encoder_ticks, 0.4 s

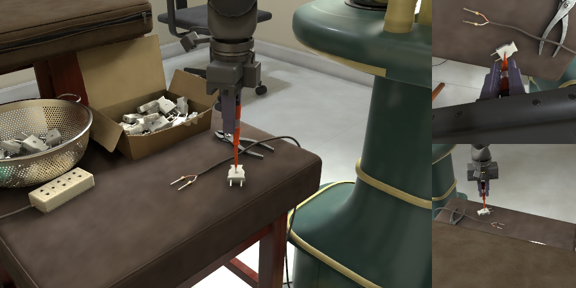R joints -62 46 30 124 -60 25 -64, 88 399 112, 0 1 -100, 44 -90 -1, 14. Torso joints 513. Camera -411 885 464, 65 -58 -49, -68 -74 -2
1337,2573,2393,3463,1362,2333,1319,14,513

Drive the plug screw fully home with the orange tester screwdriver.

1293,2550,2329,3470,1447,2291,1544,5,513
